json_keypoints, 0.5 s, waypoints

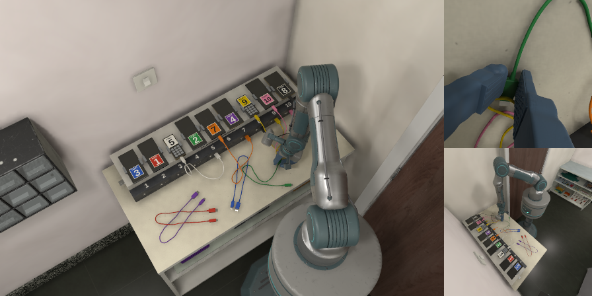R 440 -166 820, 20 14 -97, 79 57 24, 14. Base. Camera -120 429 2403, 42 -24 -88, -55 -84 -3
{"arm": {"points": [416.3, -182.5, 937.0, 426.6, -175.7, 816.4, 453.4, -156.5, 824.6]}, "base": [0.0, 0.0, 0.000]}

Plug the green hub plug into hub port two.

{"arm": {"points": [415.6, -182.6, 952.1, 428.3, -174.0, 832.3, 450.3, -158.2, 839.0]}, "base": [0.0, 0.1, 0.000]}
